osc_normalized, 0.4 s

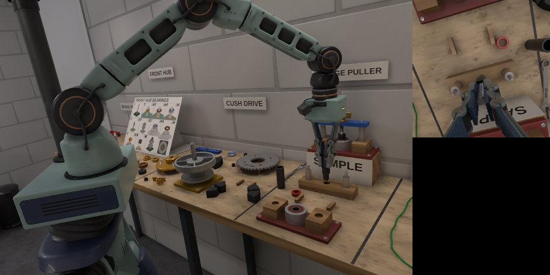R 643 41 103, -1 1 -100, -63 78 1, 10. Base. Camera 255 -687 436, 8 96 -27, 98 -12 -14

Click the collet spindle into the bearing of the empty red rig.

[-0.348, -0.280, 0.083, 0.000, -0.007, 0.013, 1.00, 0.000, 0.000, 0.000]
